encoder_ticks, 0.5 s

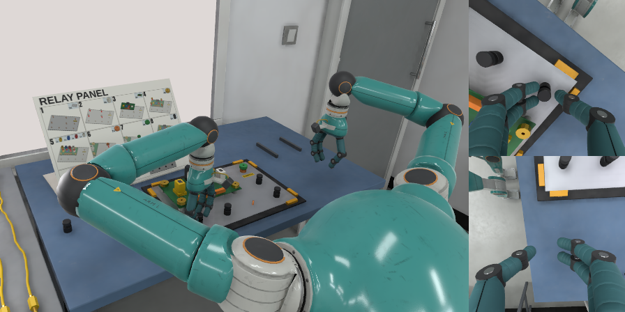R joints 110 98 -56 119 112 -101 52, 417 -311 118, 0 0 -100, 100 0 0, 30, tips 0 -24 146, 12 23 147, -12 23 146. L joints 117 61 -69 114 100 -93 20, 458 106 41, 1 -1 -100, -52 86 -1, 21, tips 0 20 145, 12 -19 146, -12 -19 147. Torso joints 352. Base. Camera -208 529 623, 70 -55 -46, -58 -81 8
3298,3162,1409,3405,3325,898,2641,30,0,-24,146,12,23,147,-12,23,146,3380,2747,1259,3342,3182,988,2280,21,0,20,145,12,-19,146,-12,-19,147,352,0,0,2048

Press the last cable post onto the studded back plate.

3298,3162,1410,3404,3325,897,2640,30,0,-24,146,12,23,147,-12,23,147,3387,2840,1269,3274,3215,954,2129,25,0,21,145,12,-21,147,-12,-20,147,352,0,0,2048
